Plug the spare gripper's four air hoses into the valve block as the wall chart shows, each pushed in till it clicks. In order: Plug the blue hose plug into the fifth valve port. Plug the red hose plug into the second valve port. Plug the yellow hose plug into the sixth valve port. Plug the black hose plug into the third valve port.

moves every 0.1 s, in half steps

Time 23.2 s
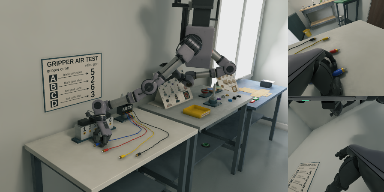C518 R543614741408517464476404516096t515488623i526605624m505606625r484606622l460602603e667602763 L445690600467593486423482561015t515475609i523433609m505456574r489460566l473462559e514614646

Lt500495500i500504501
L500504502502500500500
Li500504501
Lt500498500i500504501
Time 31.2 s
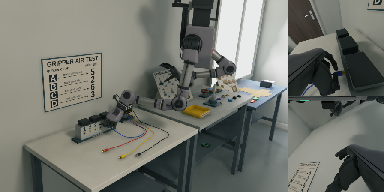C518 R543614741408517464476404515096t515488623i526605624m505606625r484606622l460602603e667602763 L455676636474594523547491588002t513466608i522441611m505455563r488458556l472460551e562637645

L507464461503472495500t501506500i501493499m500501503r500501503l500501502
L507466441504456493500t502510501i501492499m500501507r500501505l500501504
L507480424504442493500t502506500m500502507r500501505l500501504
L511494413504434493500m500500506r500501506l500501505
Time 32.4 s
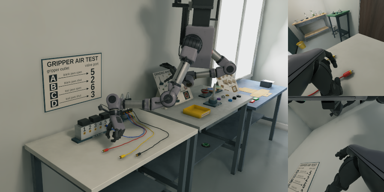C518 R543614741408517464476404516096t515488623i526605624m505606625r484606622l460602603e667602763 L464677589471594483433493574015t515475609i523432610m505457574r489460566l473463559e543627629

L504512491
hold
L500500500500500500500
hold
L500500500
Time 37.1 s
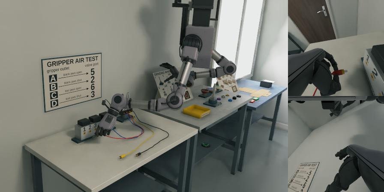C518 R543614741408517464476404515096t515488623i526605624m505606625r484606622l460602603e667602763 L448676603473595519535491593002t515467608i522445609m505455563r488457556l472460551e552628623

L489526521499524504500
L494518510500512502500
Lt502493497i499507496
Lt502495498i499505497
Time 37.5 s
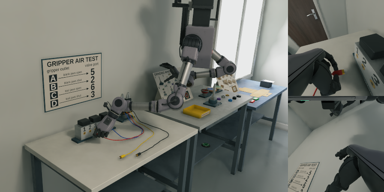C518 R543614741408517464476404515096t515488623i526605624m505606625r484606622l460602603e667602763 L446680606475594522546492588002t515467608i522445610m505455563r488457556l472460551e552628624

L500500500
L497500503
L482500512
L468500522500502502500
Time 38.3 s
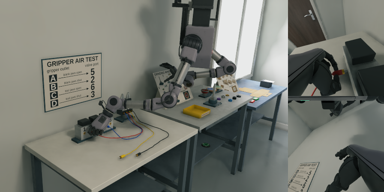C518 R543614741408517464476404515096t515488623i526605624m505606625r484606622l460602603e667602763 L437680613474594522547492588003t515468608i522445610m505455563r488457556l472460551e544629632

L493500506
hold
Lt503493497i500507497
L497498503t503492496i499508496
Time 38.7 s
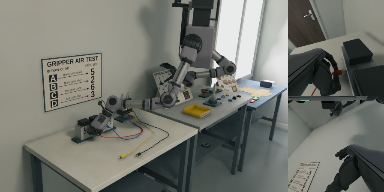C518 R543614741408517464476404516096t515488623i526605624m505606625r484606622l460602603e667602763 L437680613474594522547492588003t515468608i522445610m505455563r488457556l472460551e543629633

Lt503489495i499510494
L496498507t504483492i499515490m500501501r500501501l500501501
L492498510t505479489i499519486
L491498512
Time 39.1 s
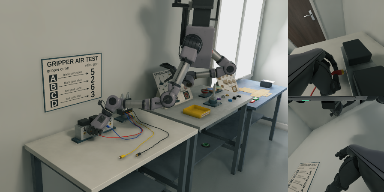C518 R543614741408517464476404516096t515488623i526605624m505606625r484606622l460602603e667602763 L436679613474594522546492588001t514466607i522445609m505455564r488458557l472460552e542629634

L489498515t506480489i499520486m500500499r500499499l500499499
L488498519
L485498522
L485498524
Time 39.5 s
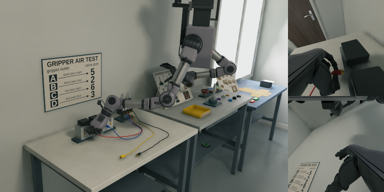C518 R544614741408517464476404516096t515488623i526605624m505606625r484606622l460602603e667602763 L436679614475594521546492588000t513465607i522445609m505455563r488457556l472459551e541629635

L484496526
L480496529t505481490
L480498529
hold
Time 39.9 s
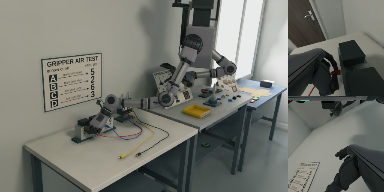C518 R544614741408517464476404516096t515488623i526605624m505606625r484606622l460602603e667602763 L435679615475594521546492589000t511464607i522444610m505455563r488457556l472459551e540629637

hold
hold
L490496517
L494496512
L499498506
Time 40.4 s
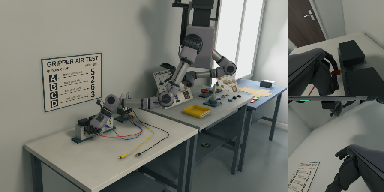C518 R544614741408517464476404516096t515488623i526605624m505606625r484606622l460602603e667602763 L435679615474594522546492589000t511464607i522444610m505455563r488457556l472459551e540629636

L500498502
L502498500
L502498500
hold
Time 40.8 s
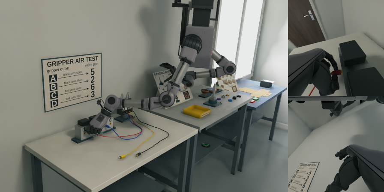C518 R543614741408517464476404516096t515488623i526605624m505606625r484606622l460602603e667602763 L435679615474594522546492588000t512464607i522444610m505455563r488457556l472459551e541629635

hold
Lt503490495i499512493
Lt499500500i500501500
L500498500t500501500i500499500
L502496500500500500500
L506484492500496500500t501500499i500500499
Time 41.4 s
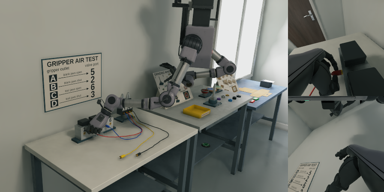C518 R543614741408517464476404515096t515488623i526605624m505606625r484606622l460602603e667602763 L435678615474594522546492588002t511466608i522442611m505456563r488457556l472459551e541629635

L514472482502488500500t500501499i500500499
L538470462505472497500t501504500i501495500m500501502r500501502l500501502
L563472446507458494500t502508501i501491500m500501506r500502506l501502505
L583484433506446492500t503508501i501491500m500502507r500503507l501503505
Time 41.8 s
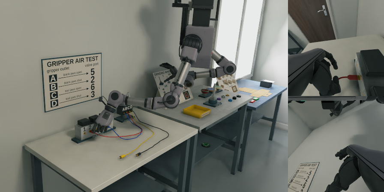C518 R543614741408517464476404515096t515488623i526605624m505606625r484606622l460602603e667602763 L445672605471594519523488597011t513472608i522436610m505457567r488459560l473461554e547628628

L596498426506436492500t502505501m500500506r500502506l500502505
L602506425504432493500t501501500m500499505r500501504l500501504
L605510424499432494500t501500500i500499499m500499504r500500503
L604510426493432496500
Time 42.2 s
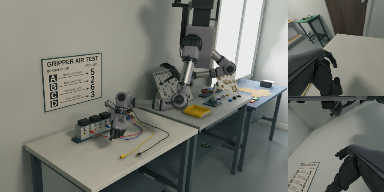C518 R543614741408517464476404515096t515488623i526605624m505606625r484606622l460602603e667602763 L467673589468595505474486595015t515475608i523432610m505456573r489460565l473463559e557625616

L601510431489434496500
L594512437487438497500
L578514449485446499500
L555518464489458498500
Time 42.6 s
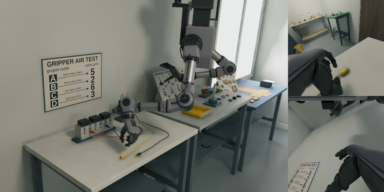C518 R543614741408517464476404515096t515488623i526605624m505606625r484606622l460602603e667602763 L486676576471594482436495576015t515475608i523432609m505456574r489460566l473463559e564622609

L533520482493472497500
L513512493496486499500
hold
hold
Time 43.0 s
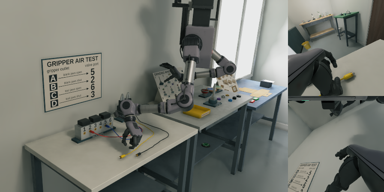C518 R543614741408517464476404515096t515488623i526605624m505606625r484606622l460602603e667602763 L489678574474594478429497570015t515475608i523432609m505456574r489460566l473463559e564623610

hold
L493510496
L487520489500498500500
L482534486500496500500
L480542484500496500500
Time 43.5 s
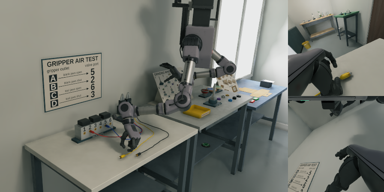C518 R543614741408517464476404516096t515488623i526605624m505606625r484606622l460602603e667602763 L486682572474594477428497569015t515475608i523432609m505456574r489460566l473463559e560624613

L485542489
L490534494
L495526497
L498518500
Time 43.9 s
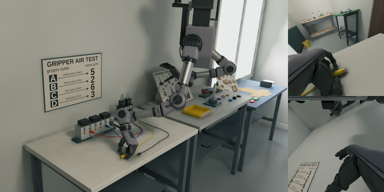C518 R543614741408517464476404515096t515488623i526605624m505606625r484606622l460602603e667602763 L484690570474594477427497568015t515475608i523432609m505456574r489460566l473463559e555626618

L500510500
L502504500500498500500
L502504500
hold
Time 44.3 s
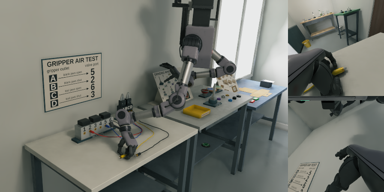C518 R543614741408517464476404516096t515488623i526605624m505606625r484606622l460602603e667602763 L484691570474594477427497568015t516475607i523432609m505456574r489460566l473463559e554626618

Lt500499501i500501500
Lt500496501i500504500
hold
Li500504501
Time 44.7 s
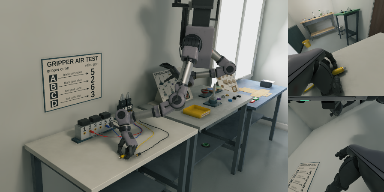C518 R543614741408517464476404516096t515488623i526605624m505606625r484606622l460602603e667602763 L483691570474594477427496568010t516472608i522436609m505456574r489460566l473463559e554626619

Li500504501
Lt500498500i500505500
Lt499498501i499505500
Lt499497501i499505500
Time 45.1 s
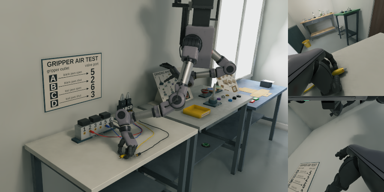C518 R543614741408517464476404516096t515488623i526605624m505606625r484606622l460602603e667602763 L484691570474594477427496568005t516470608i522442610m505456574r489460566l473463559e554626619

Lt499497501i499505500
Lt500501500i500501499
Lt500498499i500503498m500500499r500500499
Lt501494498i500506496m500500497r500500497l500500498
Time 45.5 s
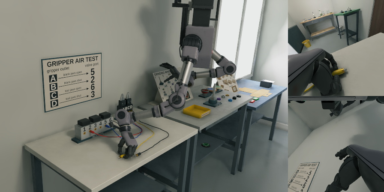C518 R543614741408517464476404516096t515488623i526605624m505606625r484606622l460602603e667602763 L484691570474594477427497568004t516469607i522444609m505456573r489460565l473463559e554626619

Lt500491497i499508495
Lm500500497r500500497l500500497
Lt500491497i499509496m500500497r500500497
Lt501491498m500500497l500500498
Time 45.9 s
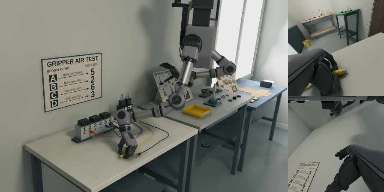C518 R543614741408517464476404516096t515488623i526605624m505606625r484606622l460602603e667602763 L484691570474594477427497568002t515467607i522445609m505456569r489460561l473463556e554626619

Lm500500497r500500497l500500498
Lm500500497l500500498
L502500501i499509495m500500497r500499497l500499498
L500486502500506500500
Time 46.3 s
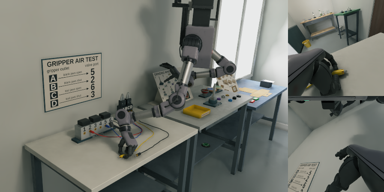C518 R543614741408517464476404516096t515488623i526605624m505606625r484606622l460602603e667602763 L484690570474594477427496568002t514467608i522445609m505456565r488459558l473462553e554626618

L494470510500514500500t502493498i499508496m500499497r500499498l500499498
L486460538504530499500t503496498i500505497r500499498
L478462571506546499500t503497499i500503498r500499499l500499499
L477474602508560498500t502496498i500504497r500499500
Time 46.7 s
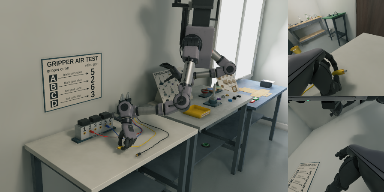C518 R543614741408517464476404516096t515488623i526605624m505606625r484606622l460602603e667602763 L480682581470595487447495585003t516468608i522445610m505455563r488458556l473461552e561627617

L476484618508566498500t502494498i500505497r500499500l500499499
L480486626504570501500t501493497i499506496l500499499
L484486625501568504500t501492497i499507496
L488482626496568507500t502491497i500508496
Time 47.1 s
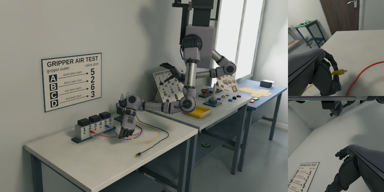C518 R543614741408517464476404516096t515488623i526605624m505606625r484606622l460602603e667602763 L476679609468595505497493600002t515467608i522445609m505455563r488457556l472460551e571632626

L488480626492570508500t502490496i499509495
L490488613490562509500
L489496595488554509500
L489510566489540507500t503491496
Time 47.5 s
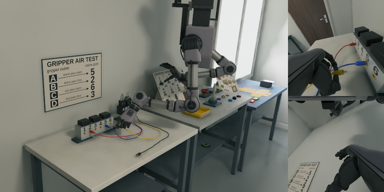C518 R543614742408517464476404515096t515488623i526605624m505606625r484606622l460602603e667602763 L473677633467594511540503592002t514467608i522445609m505455563r488457556l472460551e581637643

L493522539495524505500
L495518515
L499508504500504502500
Lt503494498i500506497
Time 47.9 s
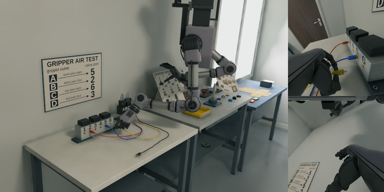C518 R543614741408517464476404516096t515488623i526605624m505606625r484606622l460602603e667602763 L472680636466593512546506588002t515467608i522445609m505455563r488457556l472460551e582638647

Lt503497499i500503498
L498500500
L489500507502498500500i500504498l500500501
L477500514502496500500t501496498m500500501
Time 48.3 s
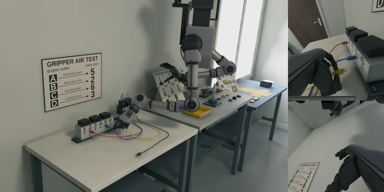C518 R543614741408517464476404516096t515488623i526605624m505606625r484606622l460602603e667602763 L471680637466593513546505589003t516468608i522444609m505455563r488457556l472460551e581638648

L467500524500496500500
L462500529500496500500
L469500526
L479498515
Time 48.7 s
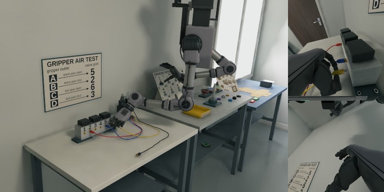C518 R543614742408517464476404515096t515488623i526605624m505606625r484606622l460602603e667602763 L464680642466593512544505590003t516468608i522444610m505455564r488457556l472460552e574639654

L488500509
L490500509
hold
Lt502495498i500505497
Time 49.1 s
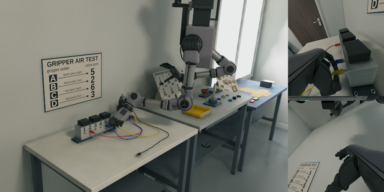C518 R543614741408517464476404516096t515488623i526605624m505606625r484606622l460602603e667602763 L463680643466593512544505590003t515468608i522444609m505455564r488457556l472460552e572639656

Lt502494498i499506497m500500499
Lt502493497i499507496l500500499
Lt503490496i499509495
L494498508t504484492i499515491m500500501r500500501l500500501
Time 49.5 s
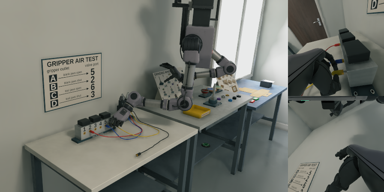C518 R543614741408517464476404516096t515488623i526605624m505606625r484606622l460602603e667602763 L462680643466593512544505590002t515467607i522445609m505455563r488457556l472460551e572639656

L492498510t504482491i499516489l500500501
L489498513t505481490i499518488m500499500
L489498515t505481490m500500499r500500499l500500499
L488498517
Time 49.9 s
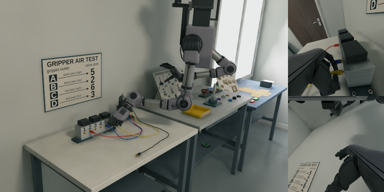C518 R544614741408517464476404516096t515488623i526605624m505606625r484606622l460602603e667602763 L462679644466593511543505590001t514465607i522445609m505455563r488457556l472460551e571639658

L486498520
L487498522
L485498524t505483491i498519487
L481498525
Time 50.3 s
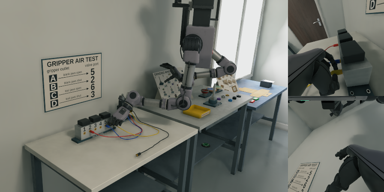C518 R544614741408517464476404516096t515488623i526605624m505606625r484606622l460602603e667602763 L461679645466593511543505590000t512464607i522444609m505455563r488457556l472460551e570639659

L482498527
hold
L487498522
hold
hold
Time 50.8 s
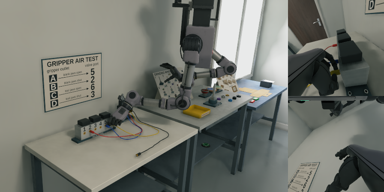C518 R544614741408517464476404516096t515488623i526605624m505606625r484606622l460602603e667602763 L460679646466593511543505590000t511464606i522444609m505455563r488457556l472460551e569639660

L493498514
L497498507
L500498500
L503498497
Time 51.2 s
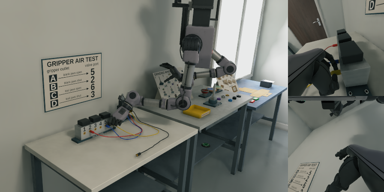C518 R543614741408517464476404516096t515488623i526605624m505606625r484606622l460602603e667602763 L460679645465593512543505590000t512464607i522444609m505455563r488457556l472460551e570639659

L505498495
L505498495
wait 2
L503500497t503491496i499510494
Lt500499500i500501500
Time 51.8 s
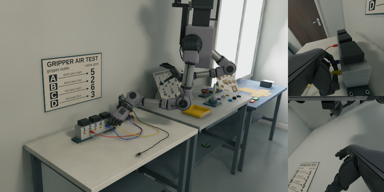C518 R543614742408517464476404515096t515488623i526605624m505606625r484606622l460602603e667602763 L460679645465593512544505590000t512465607i522445610m505455563r488457556l472460551e570639658

L503498497t500501500i500499500
L503496497
L508488490500496500500t500500499i500499499
L513476478502490500500t500500499
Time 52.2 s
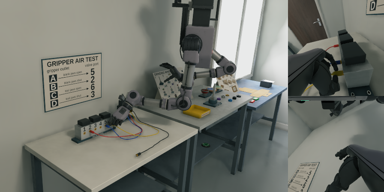C518 R543614741408517464476404515096t515488623i526605624m505606625r484606622l460602603e667602763 L461678644465593511543505590003t512467608i522443610m505455563r488457556l472460551e571639657

L526474455508478498500t500504500i500495500m500500501
L544480432514464497500t502508501i501491500m500501505r500502505l500501504
L560492414516456496500i501491500m500502507r500503506
L568504406516450496500t502504500m500501507r500503507l500501505
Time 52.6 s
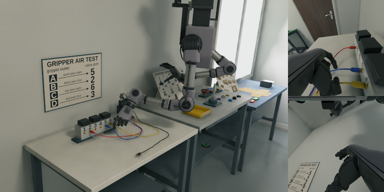C518 R543614741408517464476404515096t515488623i526605624m505606625r484606622l460602603e667602763 L470674631464593511520496598013t514474608i523435610m505457567r489459560l473461554e574638645

L573510401515446494500m500500506r500501505l500501504
L574512403511446493500t501500500r500500504l500501504
L574510405506446492500
L574508405503444493500m500500501
